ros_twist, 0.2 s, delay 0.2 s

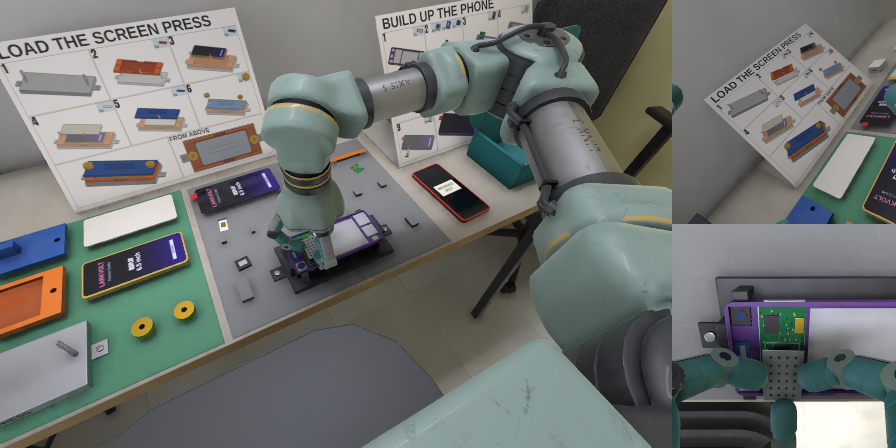R 394 -147 851, 0 0 -100, -50 -86 0, 23, tips 0 -21 132, 16 10 132, -16 9 133. L 503 277 1046, 75 -66 -6, -66 -75 -1, 142, tips 0 82 147, 71 -41 147, -71 -41 147. Base. Head -27 49. Camera 94 -34 1284, 58 -30 -76, -45 -89 0

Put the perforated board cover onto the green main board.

right_twist: {linear: {x: -0.005, y: -0.002, z: -0.010}, angular: {x: 0.00, y: 0.00, z: 0.09}}
right_gripper: {position: 0.008}
right_thumb: {thumb_x: 0.000, thumb_y: 0.000, thumb_z: 0.000}
right_index: {index_x: 0.000, index_y: 0.000, index_z: 0.000}
right_middle: {middle_x: 0.000, middle_y: 0.000, middle_z: 0.000}
left_twist: {linear: {x: 0.000, y: 0.000, z: 0.000}, angular: {x: 0.00, y: 0.00, z: 0.00}}
left_gripper: {position: 0.142}
left_thumb: {thumb_x: 0.000, thumb_y: 0.000, thumb_z: 0.000}
left_index: {index_x: 0.000, index_y: 0.000, index_z: 0.000}
left_middle: {middle_x: 0.000, middle_y: 0.000, middle_z: 0.000}
cmd_vel: {linear: {x: 0.000, y: 0.000}, angular: {z: 0.00}}
head: {pan: 0.00, tilt: 0.00}
